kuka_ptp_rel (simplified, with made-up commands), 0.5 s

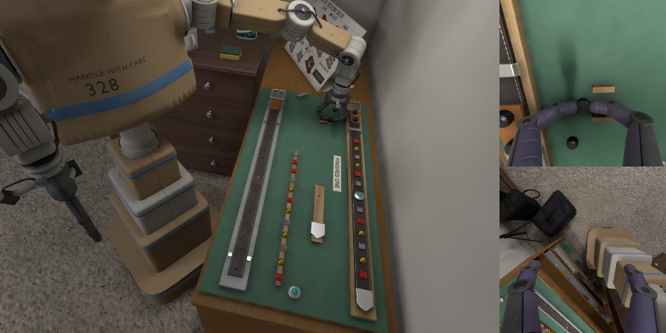R joints 129 35 -116 130 -68 21 3, 308 -236 214, 0 1 -100, -100 1 0, 126, tips 0 -74 146, 0 74 147. L joints 77 62 -107 37 -66 19 108, 328 657 11, 0 0 -100, -79 -62 0, 14, tips 0 17 130, 0 -14 130. Torso joints 514. Base. Camera 772 -194 757, -47 45 -76, 65 76 4

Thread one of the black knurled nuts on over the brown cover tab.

L: PTP_REL {A1 5.83, A2 3.14, A3 1.27, A4 4.56, A5 -5.55, A6 -4.02, A7 -0.66}
L: GRIP(0.0)
L: SET_index({index_x 0.0, index_y 1.1, index_z 0.1})
